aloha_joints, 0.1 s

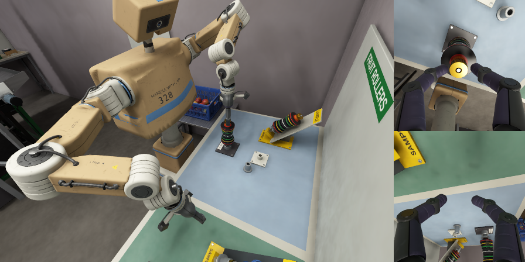R joints 102 64 -113 104 -60 13 -34, 380 -346 105, 9 33 -94, -97 26 0, 39, tips 0 -28 146, 0 27 146. L joints 122 0 -111 105 -61 25 -50, 328 61 191, 0 0 -100, 42 -91 0, 35, tips 0 26 146, 0 -25 146. Torso joints 587. Base. Camera 587 -558 704, -44 62 -65, 86 50 -11
[2.129, 0.009, -1.945, 1.831, -1.071, 0.437, -0.877, 0.28, 0.000, 0.026, 0.146, 0.000, -0.025, 0.146, 1.789, 1.123, -1.978, 1.820, -1.049, 0.236, -0.587, 0.31, 0.000, -0.028, 0.146, 0.000, 0.027, 0.146, 0.587, 0.000, 0.000, 0.000]

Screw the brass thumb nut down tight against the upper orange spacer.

[2.082, 0.022, -1.887, 1.819, -1.150, 0.413, -0.433, 0.28, 0.000, 0.026, 0.146, 0.000, -0.025, 0.146, 1.788, 1.123, -1.978, 1.820, -1.049, 0.235, -0.587, 0.30, 0.000, -0.028, 0.146, 0.000, 0.027, 0.146, 0.587, 0.000, 0.000, 0.000]
